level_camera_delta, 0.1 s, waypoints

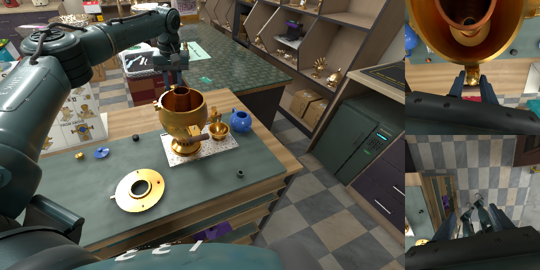R 386 232 85, 0 100 -1, 53 0 -85, 72. L -102 337 592, -1 100 1, -100 -1 -8, 31. Base. Head 23 44. Camera 544, 0 70 72, 100 0 0

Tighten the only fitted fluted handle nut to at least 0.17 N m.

R500499500500500499500 L500499500501424499500 B500500500 E500497
